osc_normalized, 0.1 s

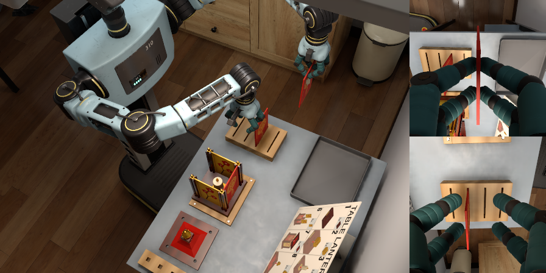R 463 70 220, -1 -2 -100, -99 -15 2, 31, tips 19 -24 131, 19 24 131, -19 24 131, -19 -24 131. L 550 285 321, 0 -1 -100, 99 16 0, 0, tips 19 7 130, 19 -6 130, -19 -6 130, -19 7 130. Base. Camera 889 -453 1317, -39 32 -86, 77 63 -11

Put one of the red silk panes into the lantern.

[0.008, 0.041, -0.015, 0.000, 0.000, 0.000, 0.43, 0.000, 0.000, 0.000, 0.000, 0.000, 0.000, 0.000, 0.000, 0.000, 0.000, 0.000, 0.000, 0.011, 0.048, -0.006, 0.000, 0.000, 0.000, 1.00, 0.000, 0.000, 0.000, 0.000, 0.000, 0.000, 0.000, 0.000, 0.000, 0.000, 0.000, 0.000, 0.000, 0.000, 0.000]
